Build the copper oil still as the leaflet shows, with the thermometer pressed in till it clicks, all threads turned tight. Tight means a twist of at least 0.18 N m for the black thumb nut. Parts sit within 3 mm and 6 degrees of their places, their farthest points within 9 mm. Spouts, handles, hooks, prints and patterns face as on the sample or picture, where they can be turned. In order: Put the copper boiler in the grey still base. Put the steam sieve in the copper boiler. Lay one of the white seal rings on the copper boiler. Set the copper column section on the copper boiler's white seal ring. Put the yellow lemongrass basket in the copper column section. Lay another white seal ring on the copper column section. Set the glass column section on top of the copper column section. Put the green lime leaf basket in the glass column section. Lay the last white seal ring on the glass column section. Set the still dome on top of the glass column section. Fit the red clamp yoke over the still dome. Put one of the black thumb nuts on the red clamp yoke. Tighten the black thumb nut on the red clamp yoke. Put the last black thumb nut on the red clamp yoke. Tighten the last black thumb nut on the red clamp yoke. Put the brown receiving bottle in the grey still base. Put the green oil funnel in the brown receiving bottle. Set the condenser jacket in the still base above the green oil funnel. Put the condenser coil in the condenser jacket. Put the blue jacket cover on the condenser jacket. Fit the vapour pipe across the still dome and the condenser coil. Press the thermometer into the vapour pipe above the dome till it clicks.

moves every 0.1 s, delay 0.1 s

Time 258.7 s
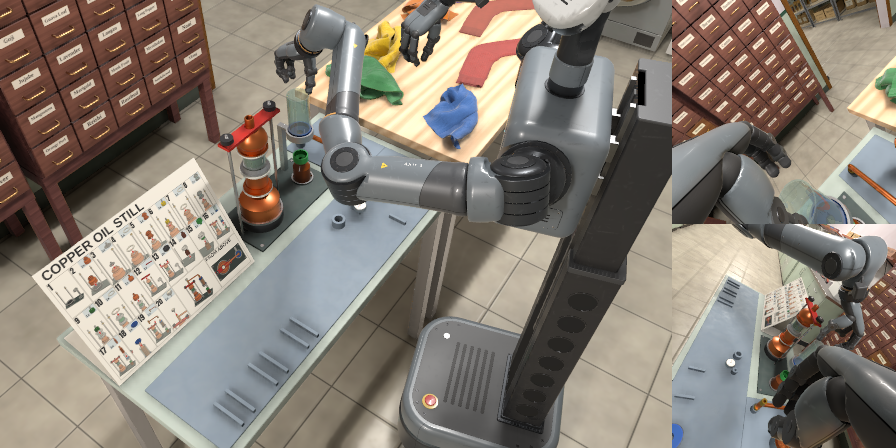C548 R549708574500600500412500452009t517534623i525560624m506559625r487540567e651634571 L476712559499600500568501427051t517487624i527420625m506420625r487460567e505690454

L522507540500509500500t500499500i500501500m500501500r500500501
L521516540500510500500t500495500i500503500m500503500r500500499e517496532
L520521538501510500500t499500500i500501500m500499500r500500501e518498528
L521522536501510500500i500499500m500499500
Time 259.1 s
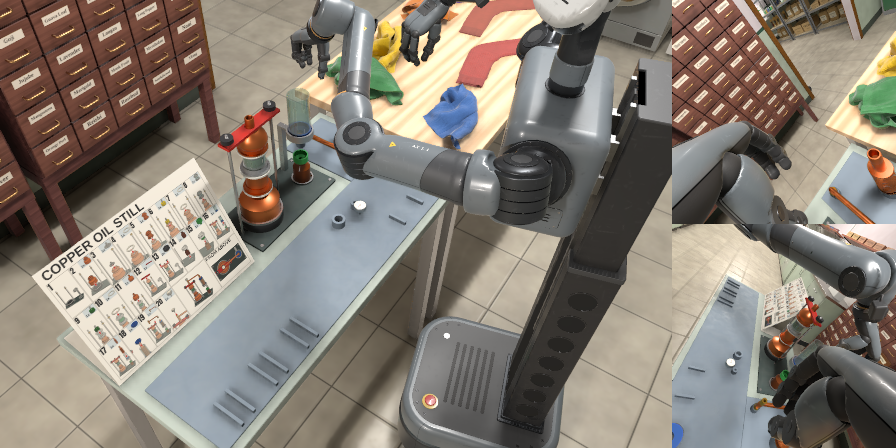C548 R549708574500600500412500452009t517534623i525560624m506559625r487540567e651633571 L486716578499600499555500416045t517484624i526422625m506422625r487460566e514686472

L524523533501510500500t500501500i500499500m500499500e520498526
L529523531501510500500e518491522
L531523525501506501500e514488517
L529523517501502500500e510488512
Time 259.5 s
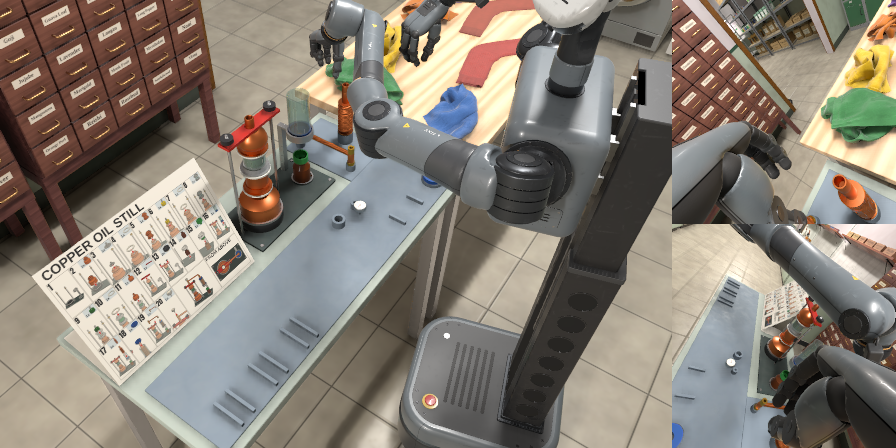C548 R549708574500600500412500452009t517534623i525560624m506559625r487540567e651634571 L497726593499600499542500409047t517485624i526421625m506421625r487460567e522683482

L518522508e505492506
L506520502500500500500e504499503
L500513500e502499500
L499505500e500496499
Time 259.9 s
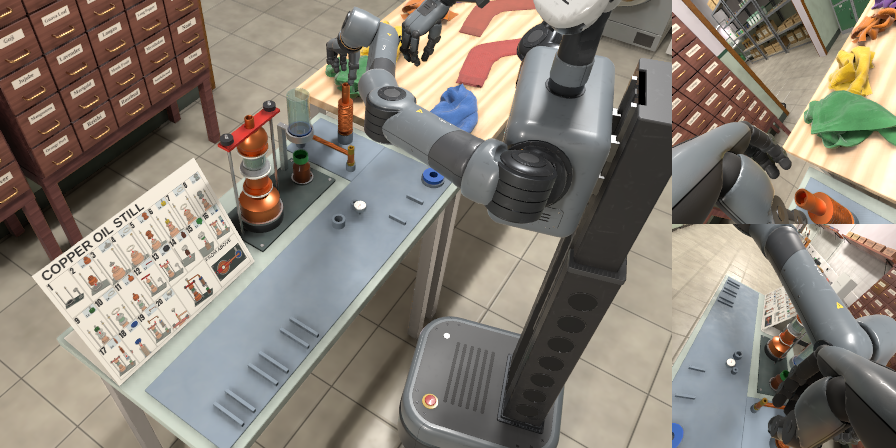C548 R549708574500600500412500452009t517534623i525560624m506559625r487540567e651634571 L504735596499600499541500409047t517485624i526421625m506421625r487460567e524681484

Re500500500 Le499497499
hold
L501500499
hold
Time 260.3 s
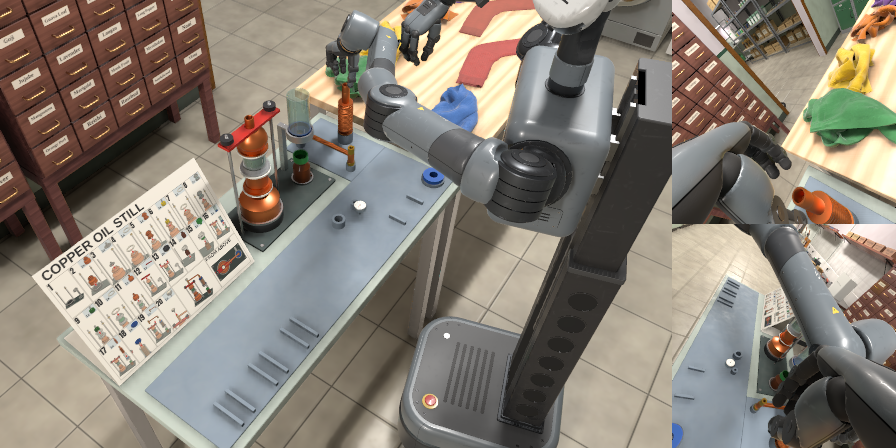C548 R549708574500600500412500452009t517534623i525560624m506559625r487540567e651634571 L504736596499600500541500409047t517485624i526421625m506421625r487460567e524680484

L500502500t500497500i500503500m500503500
L500511500t500495500i500505500m500505500e502501501
L500520500501500500500t500495500m500505500e502500502
L500522500t500495500i500505500m500505500e502502501
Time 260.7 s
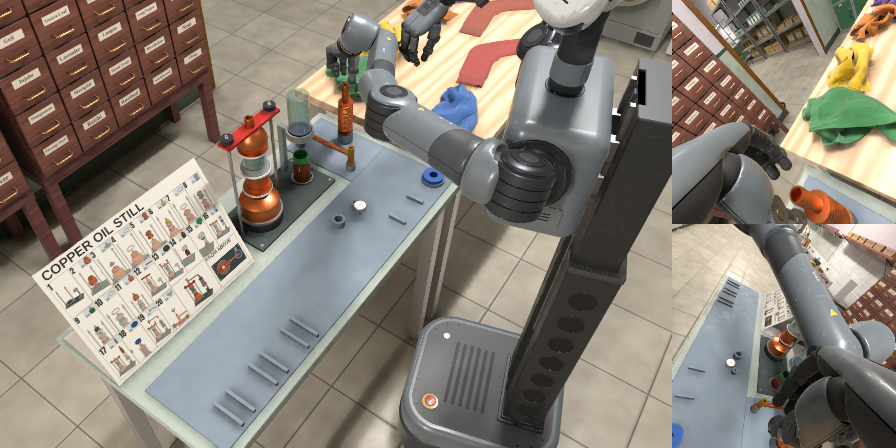C548 R549708574500600500412500452009t517534623i525560624m506559625r487540567e651633571 L504738596499600499541500409043t517483624i526424625m506424625r487460567e524681484

L500519500t500496500i499505500m500505500e503503502
L500511500t500496500i500505500m500505500e503499503
Lt500496500i499505500m500505500e501500500
Lt500495500i499505500m500505500
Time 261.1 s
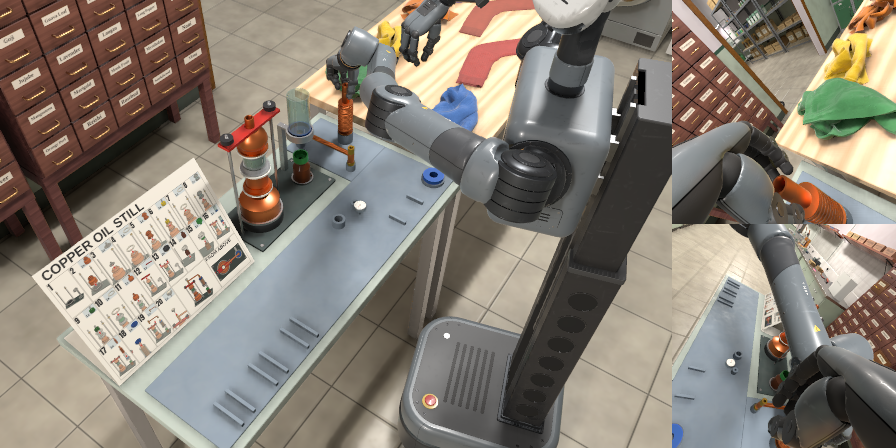C548 R549708574500600500412500452009t517534623i525560624m506559625r487540567e651634571 L504746597499600500541501409030t517477624i526431625m506431625r487460567e525681485

Lt500495500i499505500m500505500
Lt500495500i499506500m500505500
Lt500495500i499506500m500505500
Lt500498500i499506500m500505500
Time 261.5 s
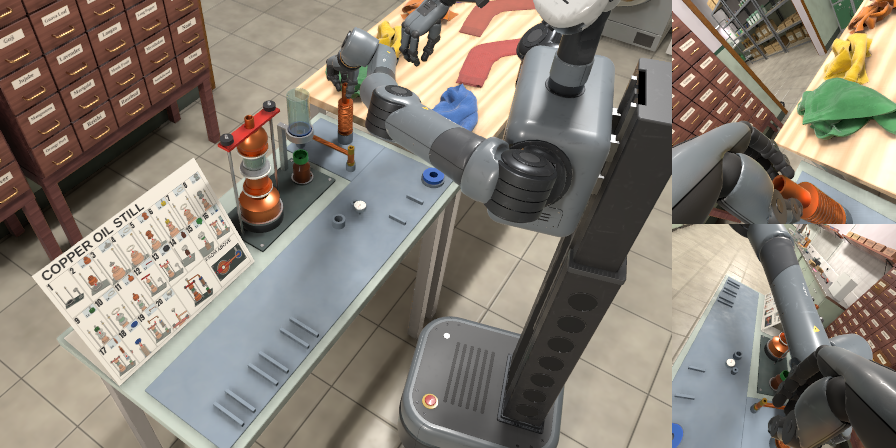C548 R549708574500600500412500452009t517534623i525560624m506559625r487540567e651634571 L504746596499600500541501409020t517473624i525436625m506436625r487460567e525681485

Lt500500499i500501500m500505500
Lm500505500
Li500500499m500505500
Lt500495499i500505499m500502499r500500499
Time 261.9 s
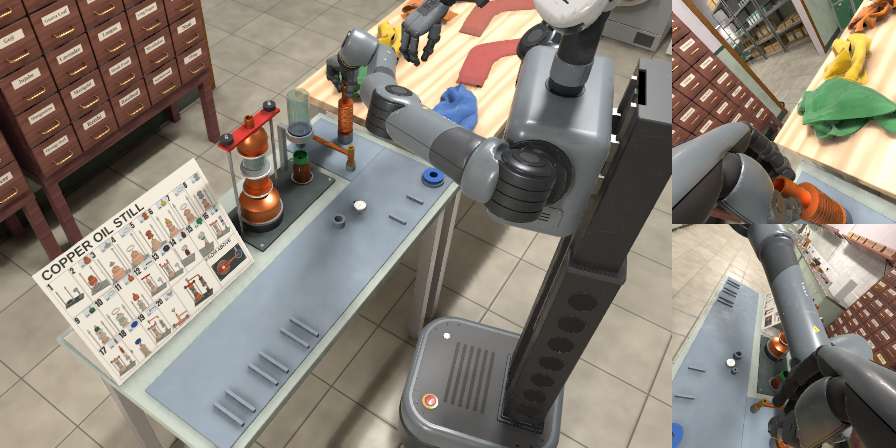C548 R549708574500600500412500452009t517534623i525560624m506559625r487540567e651634571 L504746597499600500541501409016t517473624i525438625m506441625r487460567e525681485

Lt501485497i499509498m500505497r500500497
Lt501482495i499510497m500506496
Lt502480494i499510496m500507496r500500497
Lr500500497
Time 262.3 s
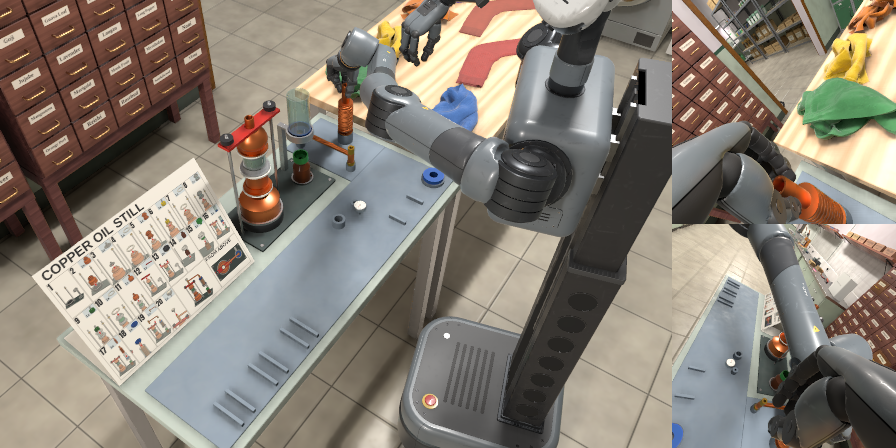C548 R549708574500600500412500452009t517534623i525560624m506559625r487540567e651634571 L504746596499600500541501409013t516471623i525440625m506443624r487460565e525681485

Li499511496r500500497
Lt503481494m500508496r500500497
Lr500500497
Lt503480494
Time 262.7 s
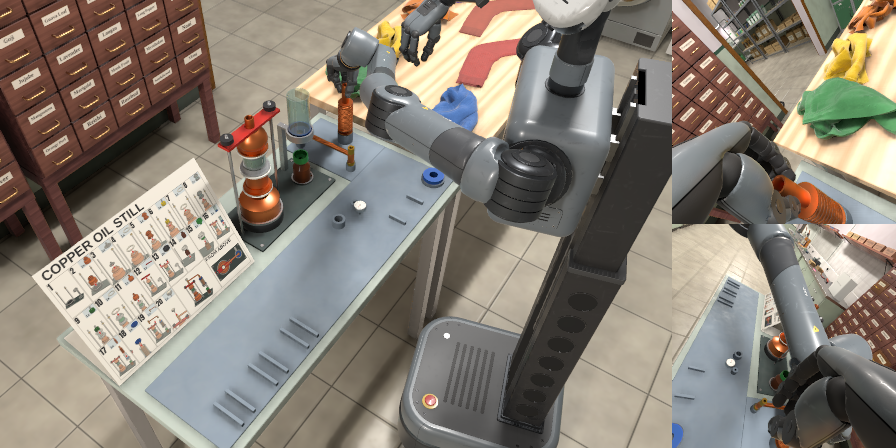C548 R549708574500600500412500452009t517534623i525560624m506559625r487540567e651634571 L504746596499600500541501409012t516470623i525440625m506443624r487460561e525681485

R502500500 L500497499t503479493i499512496r500499497
R507500500e503497493 L500486500m500509496
R506500500e502497493 L500476500t503478492i499514495
R503500499 L500481499t503475491i499515495m500511495r500499499
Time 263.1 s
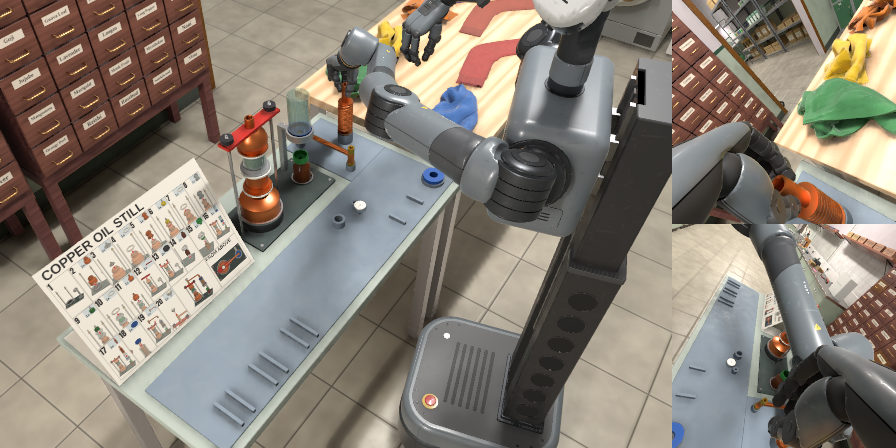C548 R550708575500600500412500452009t517534623i525560624m506559625r487540567e652633569 L504743597499600500541501409012t517470623i525440625m506443624r487459558e524679485

L500491499
Li499515494r500499499
Lr500499499
L500497500
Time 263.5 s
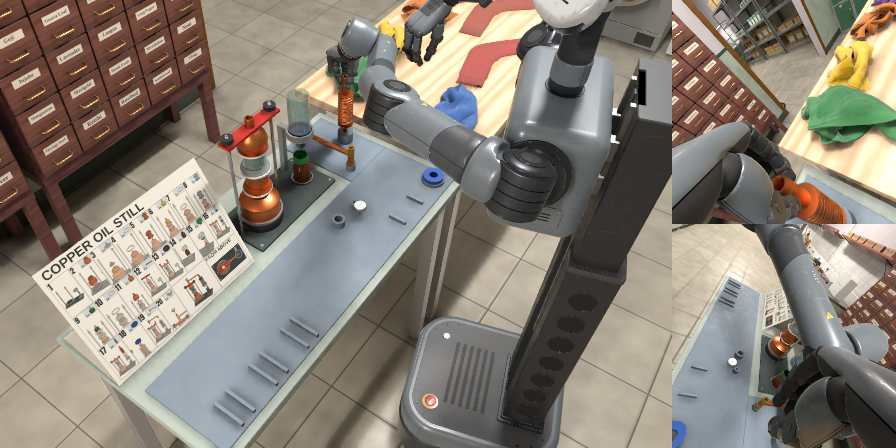C548 R551708574500600500412500452009t517534623i525560624m506559625r487540567e652633569 L504739596499600500541501409012t516470623i525440625m506443624r487458557e524678485

L499484499
L497470498e497482497
L491458496e496475495
L486452494e496474493
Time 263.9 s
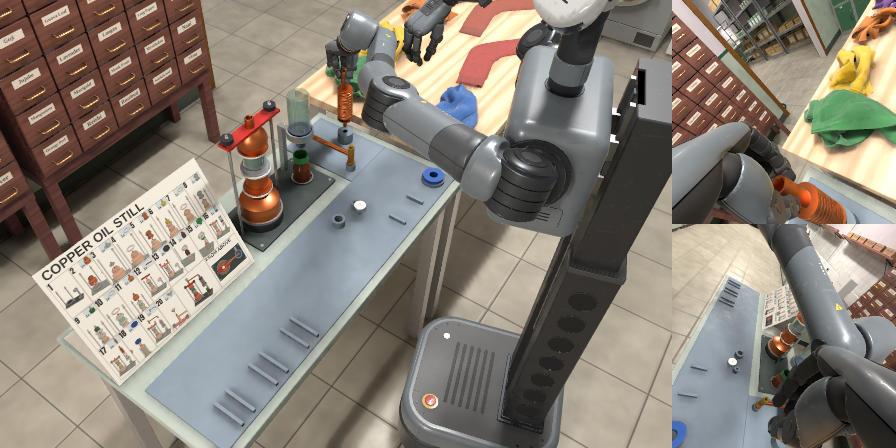C548 R551708574500600500412500452009t517534623i525560624m506559625r487540567e652632569 L503731596499600501541501409012t516470623i525440625m506443624r486457556e523671483

L483449492e496475491
L483449491e497479492
L483450488e496480490
L483450484501500500500e493477487
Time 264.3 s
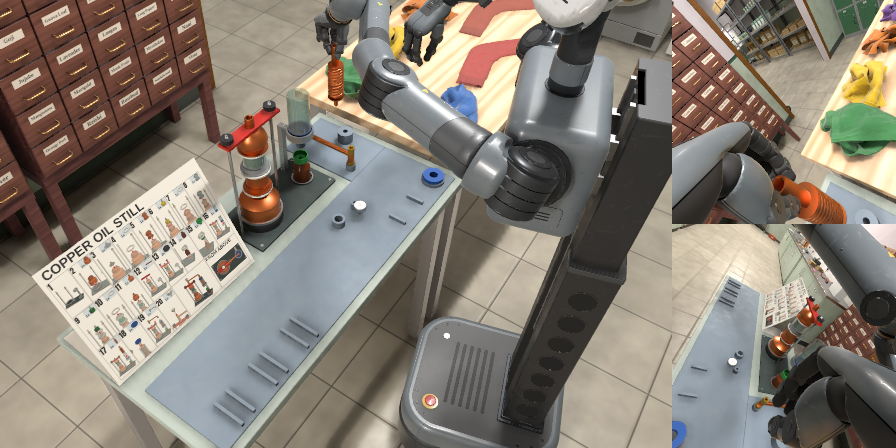C548 R551708574500600500412500452009t517534623i525560624m506559625r487540567e652633569 L495709593499600501541501409012t516470623i525440625m506443624r486457556e521661480

L484452480e491478483
L484453477e492480482
L484455473500500499500e491481479
L485458469e490481475
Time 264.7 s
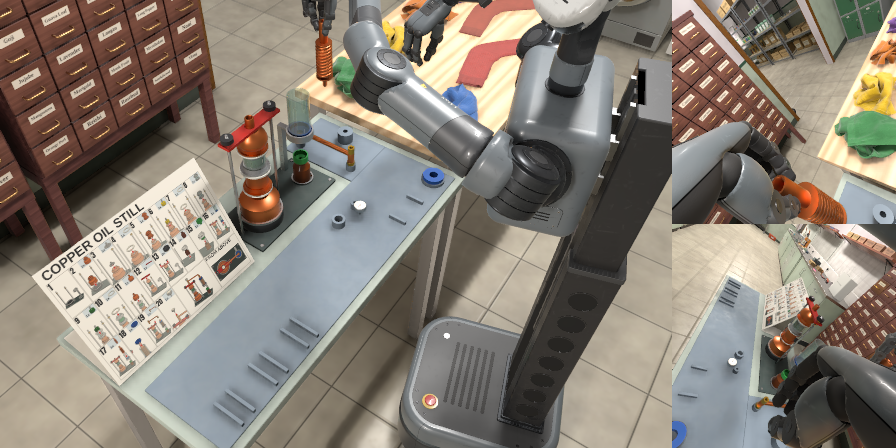C548 R551708574500600500412500452009t517534623i525560624m506559625r487540567e652633569 L488688583499600502541502409012t516470623i525440625m506443624r486457556e517652471

L483463465e489484470
L481468462e488488468
L478478459500500500500e487492464
L478488459
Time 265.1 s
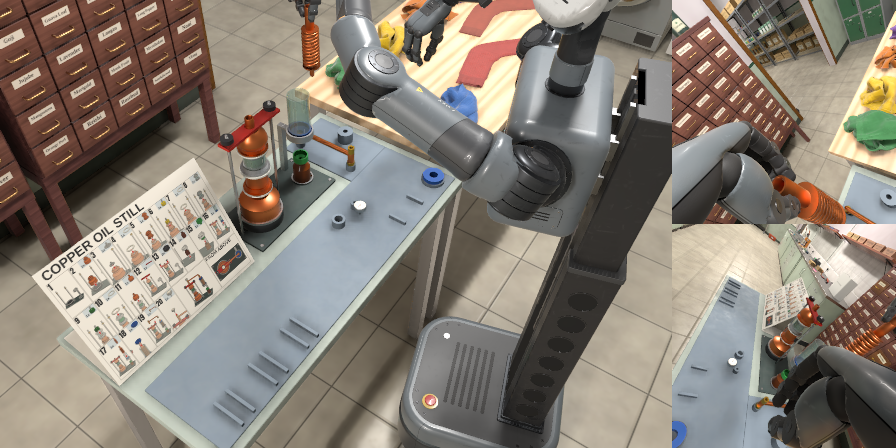C548 R551708574500600500412499452009t517534623i525560624m506559625r487540567e652633569 L480673568499600502541502409012t516470623i525440625m506443624r486457556e511646456

L485501470t505475491m500510495
L492510484
L497509495
L500503499
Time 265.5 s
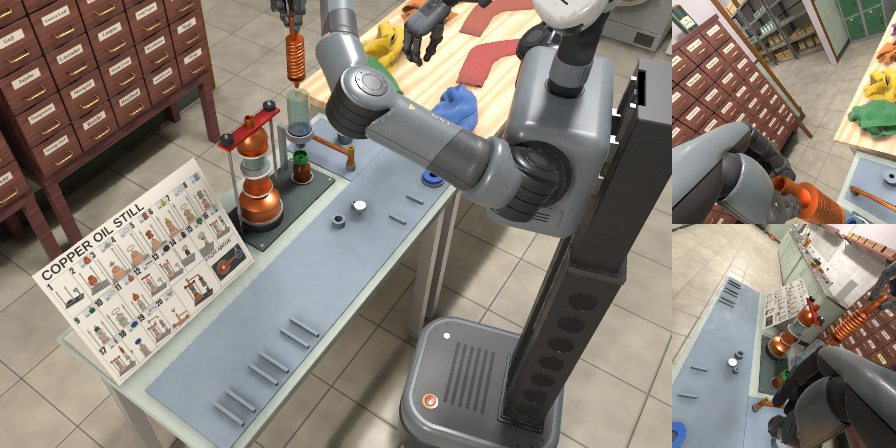C548 R550708574500600500412500452009t517534623i525560624m506559625r487540567e652633569 L474675556499600502541503409012t517470623i525440625m506443624r486457556e508648448

hold
hold
hold
hold
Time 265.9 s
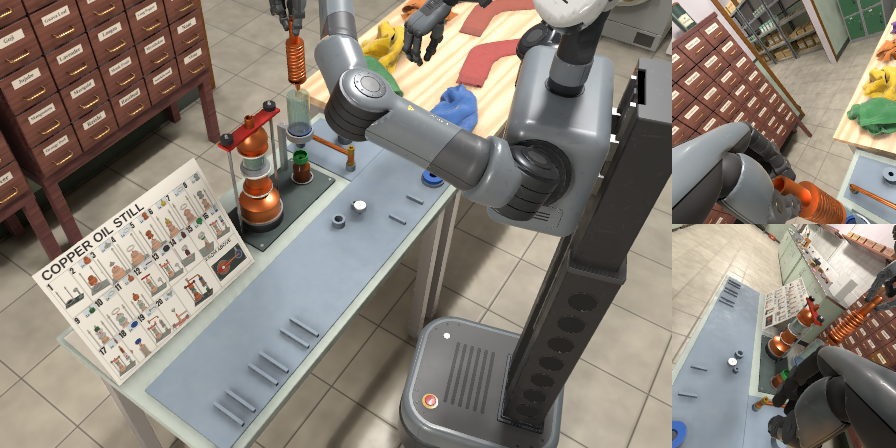C548 R551708574500600500412500452009t517534623i525560624m506559625r487540567e652633569 L475675556499600502541502409012t517470623i525440625m506444624r486457556e507648448

L500507501498500500500
L501516502497500499500
L501523501498500499500
L500524500
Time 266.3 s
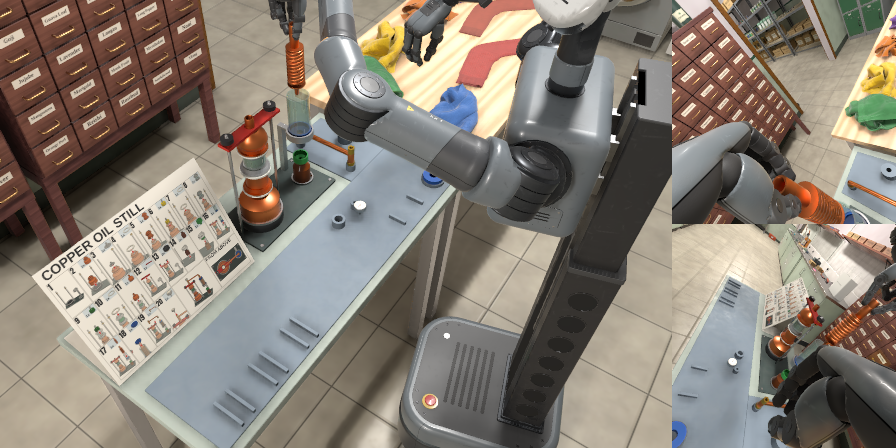C548 R551708574500600500412500452009t517534623i525560624m506559625r487540567e652633569 L475680557500600499541499409012t517470623i525440625m506444624r486457556e507651449

L500525498e496507495
L501524498e496507496
L501524499e496509497
L501525500e497508497
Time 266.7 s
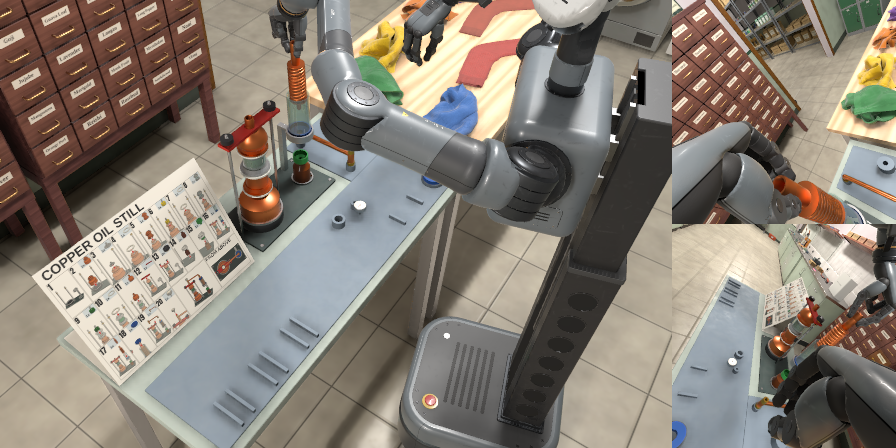C548 R551708574500600500412500452009t517534623i525560624m506559625r487540567e652633569 L474692556500600499541499409012t517470623i525440625m506444624r486457556e505654447

L500525501
L500525500
L501524499
L501524499
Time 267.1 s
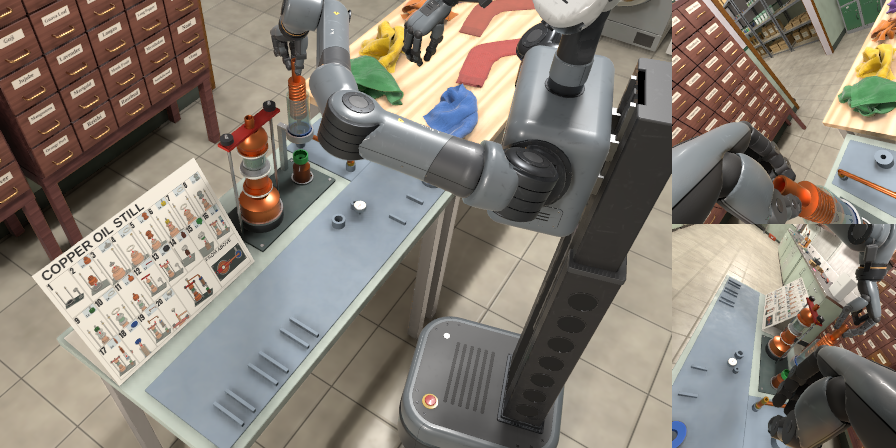C548 R551708574500600500412500452009t517534623i525560624m506559625r487540567e652633569 L474704556500600499541499409012t517470623i525440625m506444624r486457556e504659446

L500521500
L501518500t502475491i499516494m500509495
L501511500
hold
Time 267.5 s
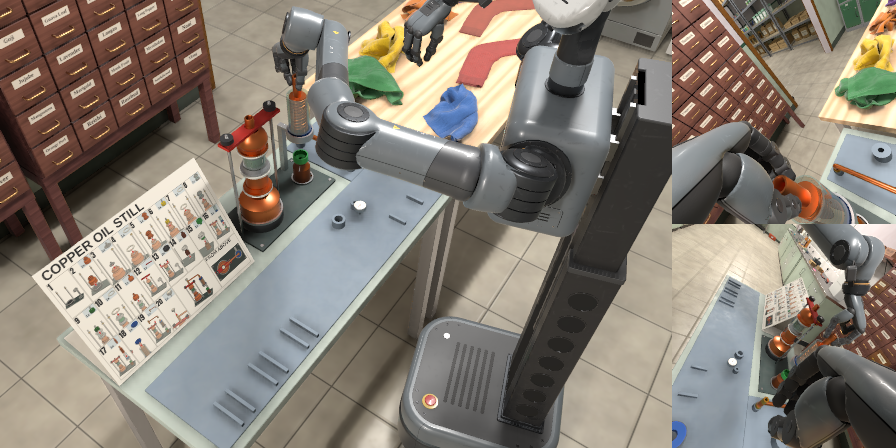C548 R551708574500600500412500452009t517534623i525560624m506559625r487540567e652633569 L474712556500600499541499409012t517470623i525440625m506444624r486457556e503662446

L500499499
hold
hold
hold
L500501500t502487497i499508498m500505498
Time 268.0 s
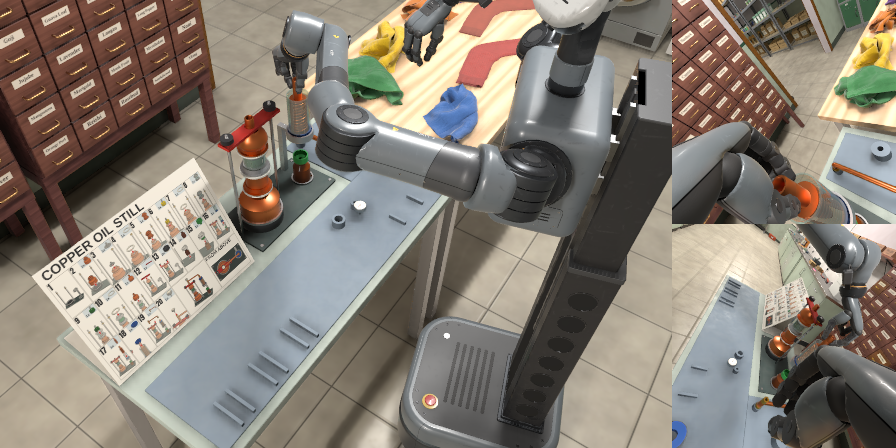C548 R551708574500600500412500452009t517534623i525560624m506559625r487540567e652633569 L474713556500600499541499409012t516470623i525440625m506443624r486457556e503663446

Lt500499500i500501500m500501500
Lt500501500i500499500m500499500
Lt500501500i500498500m500498500
Lt500501499i500498499m500498499
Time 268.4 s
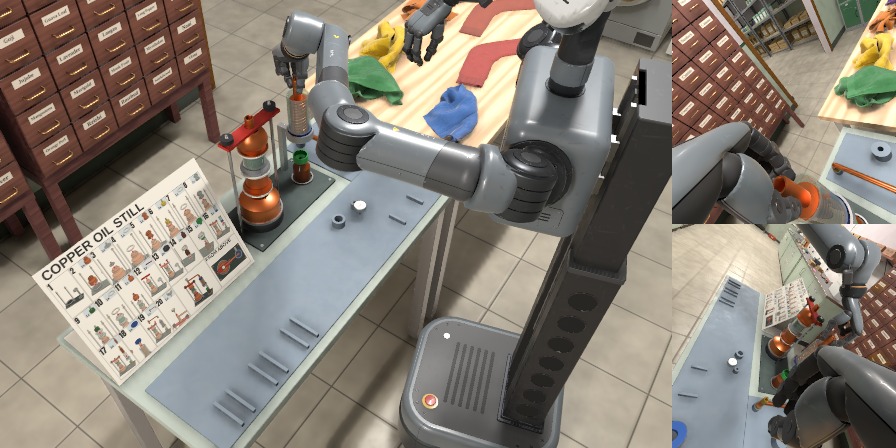C548 R551708574500600500412500452009t517534623i525560624m506559625r487540567e652633569 L474713556500600499541499409015t516472624i525438625m506442625r486457556e503663446

Lt500502500i500497500m500497500
Lt500504500i500496500m500496500
Lt500503500i500497500
L501494500t501500500m500495500r500501504
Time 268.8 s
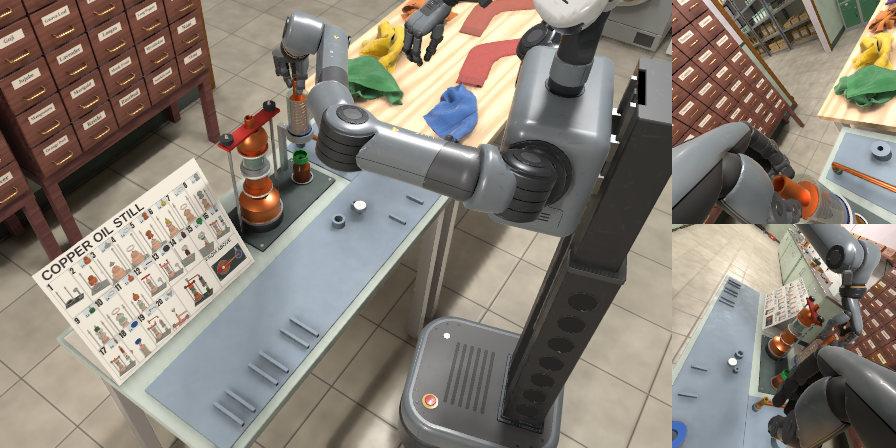C548 R551708574500600500412500452009t517534623i525560624m506559625r487540567e652633569 L474714556500600499541499409023t516475623i525434625m506438624r486457556e503663446

L501484500t500498500r500501505
L500479500t500497500r500501505e503487500
L499480499t500498500r500501505e503487500
L500485500r500501505e502493500
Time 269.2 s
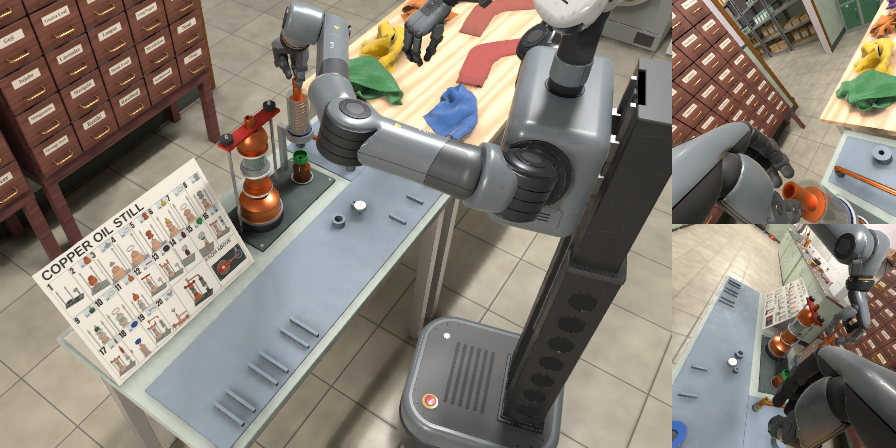C548 R551708574500600500412500452009t517534623i525560624m506559625r487540567e652633569 L474706556500600499541499409022t517473623i525434625m506434624r487459562e504659446

Lr500501504e500500501
Lr500501503
hold
hold
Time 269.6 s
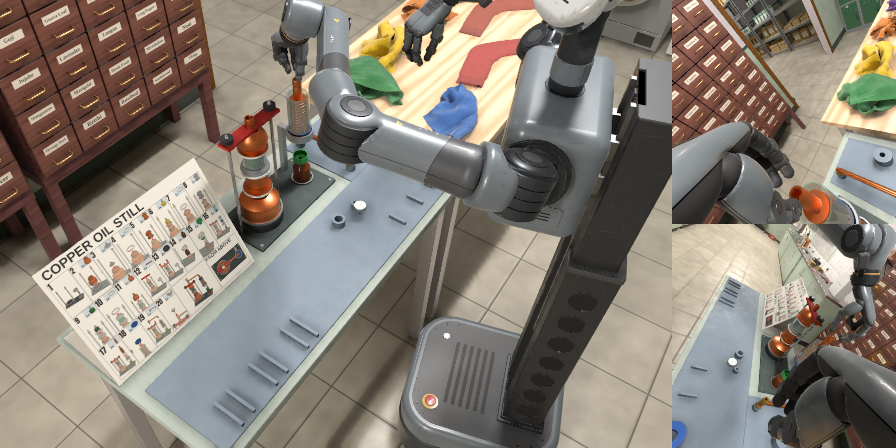C548 R551708574500600500412500452009t517534623i525560624m506559625r487540567e652633569 L474704557500600499541499409022t517473623i525434625m506434624r487460566e504659446

L507491501t500506500i501494500m500494500
L515486502t500511500i501489500m500488500
L528498503500501500500t500516500i502484500m500484500
L539516503500502500500t500518500i502483500m500482500e500498497
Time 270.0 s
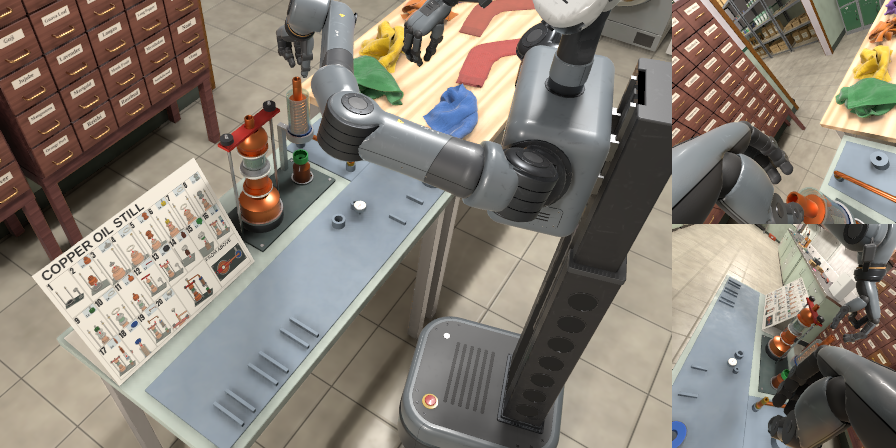C548 R551708574500600500412500452009t517534623i525560624m506559625r487540567e652633569 L481702558500600499541499409042t517482623i526424625m506424624r487460567e504657446

L540528502500503500500t500519500i502482500m500482500
L538532501500503500500t500515500i501486500m500486500
L538535499500502500500t500509500
L537536499500502500500
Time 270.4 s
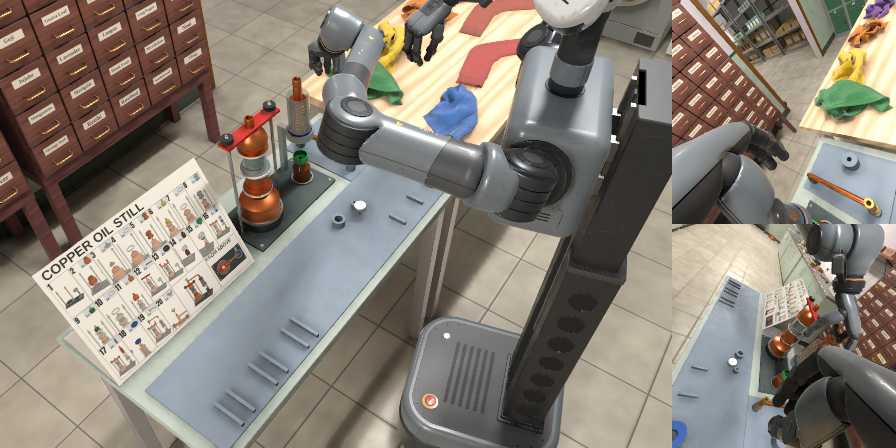C548 R551708574500600500412500452009t517534623i525560624m506559625r487540567e652633569 L499716558500600499537499407080t516501624i528405625m506405625r487460567e503660445

L537535499500503500500
L537535499500503500500
L537536498501503500500e499516506
L538535498
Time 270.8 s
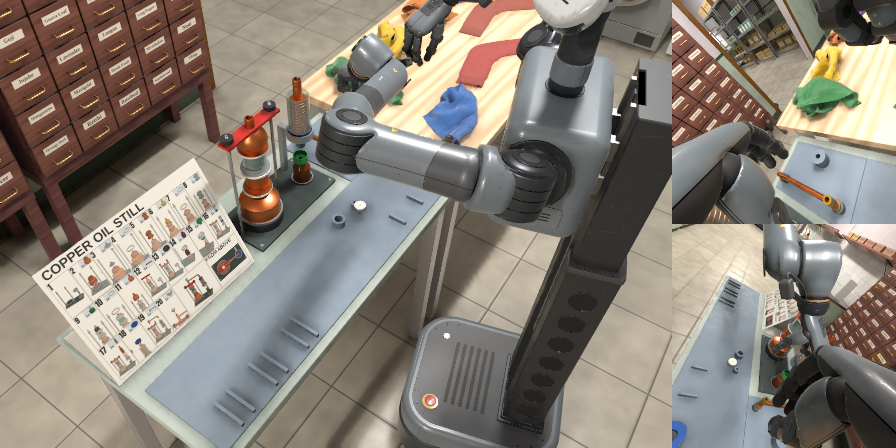C548 R551708574500600500412500452009t517534623i525560624m506559625r487540567e652633569 L513730558499600499534500406081t516502624i528404625m506404624r487460567e502666447

L538534498500502500500
L539533498500503500500
L539532497500503500500
L539532496500503500500e505522514
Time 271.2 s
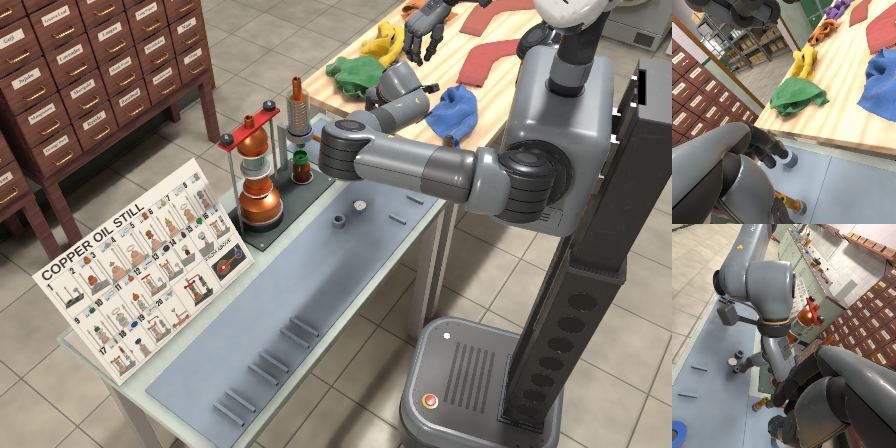C548 R551708574500600500412500452009t517534623i525560624m506559625r487540567e652633569 L532747557499600500530500405081t516502624i528404625m506404624r487460567e503678453

L539532496e506522513
L540531496500502500500e508526514
L540532496500503500500e510526515
L539533496500503500500e512527515
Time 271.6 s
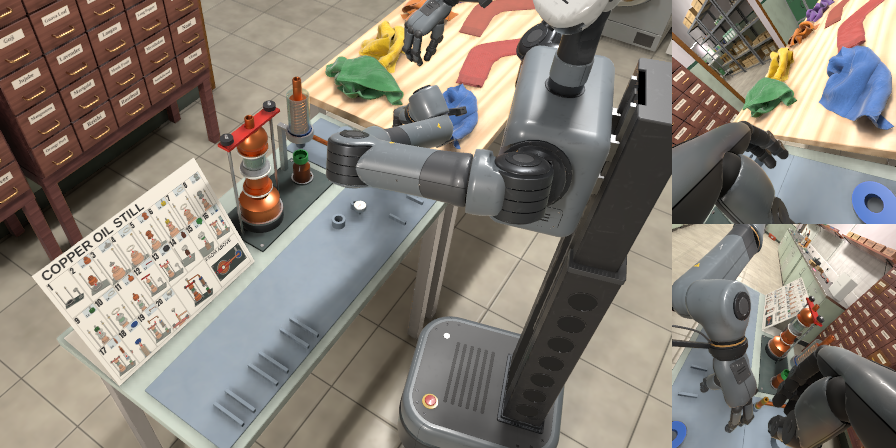C548 R551708574500600500412500452009t517534623i525560624m506559625r487540567e652633569 L548759556499600500527500404081t516502624i528404625m506404624r487460567e506685458

L536534496e513528513
L531534496e514528511
L518529498e511522507
L507524499e507515502
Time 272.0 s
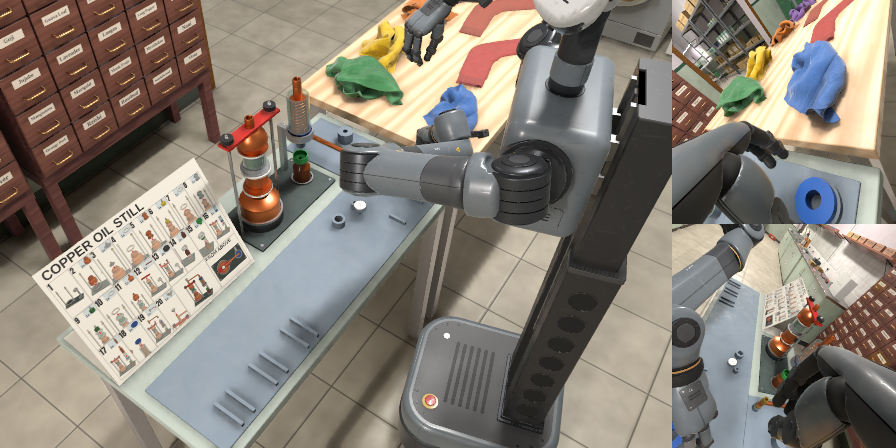C548 R551708574500600500412500452009t517534623i525560624m506559625r487540567e652633569 L563775555499600500525500403081t516502624i528404625m506404624r487460567e513700465

L501514499e503508500
L500505499e500503498
Le500501499
hold
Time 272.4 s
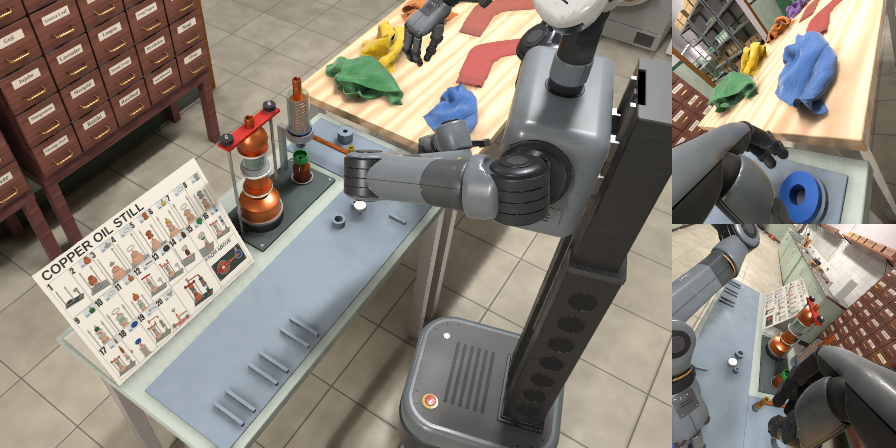C548 R551708574500600500412500452009t517534623i525560624m506559625r487540567e652633569 L563779554499600500525500403081t516502624i528404625m506404624r487460567e514702465

hold
hold
L499507501501500500500t500495500i500504500m500505500
L500514501
L500515500i500504500m500505500
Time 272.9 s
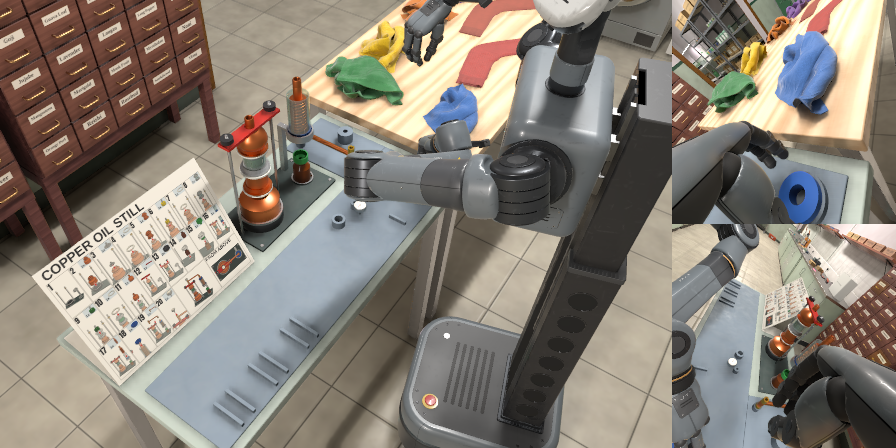C548 R551708574500600500412500452009t517534623i525560624m506559625r487540567e652633569 L563782555499600501525501403077t517500624i528406625m506407624r487460567e515704465

L501511500t500496500i500504500m500505500
L500506500t500496500i500504500m500505500
Lt500496500i500504500m500505500
Lt500496500i500504500m500505500
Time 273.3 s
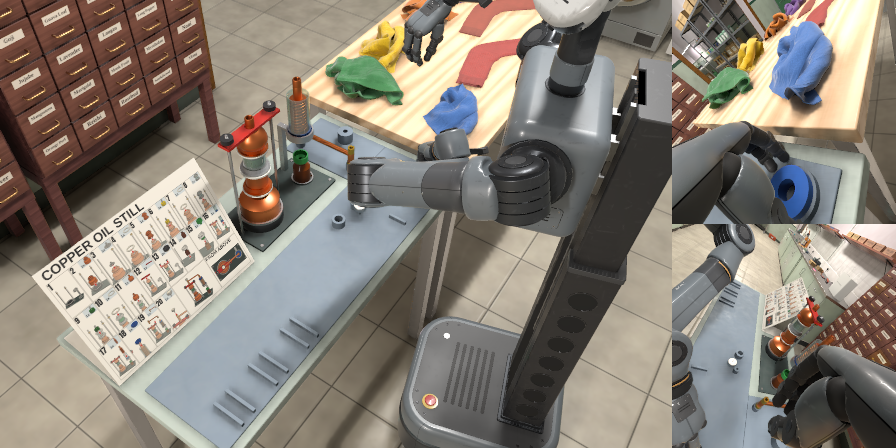C548 R551708574500600500412500452009t517534623i525560624m506559625r487540567e652633569 L563786555499600501525501403068t517496624i527411625m506412624r487460567e516706465

L500500500t500496500i500504500m500505500
Lt500496500i500504500m500505500
Lt500496500i500504500m500505500
Lt500496500i500504500m500505500
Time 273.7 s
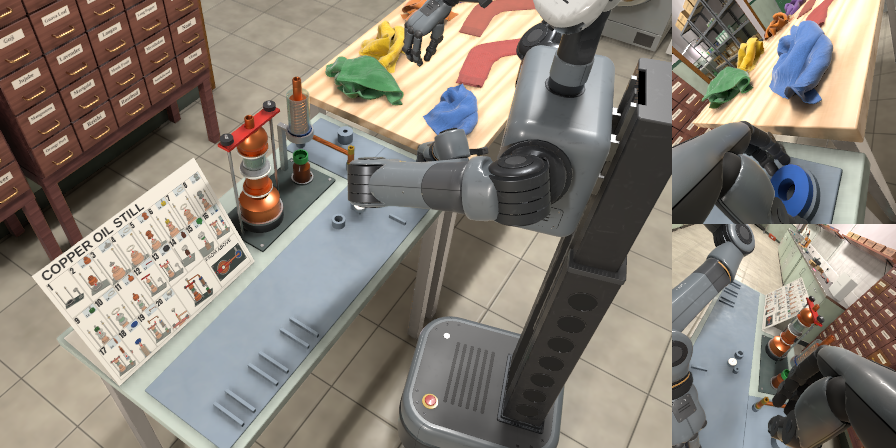C548 R551708574500600500412500452009t517534623i525560624m506559625r487540567e652633569 L563786555499600501525501403057t517491624i527416625m506419625r487460567e516706465

Lt500496500i500505500m500505500
Lt500501500i500505500m500501500
Li500505500m500499500
Lt500496500i500501500m500502500
Lt500492499i500502499m500504499r500500498
Li500503499
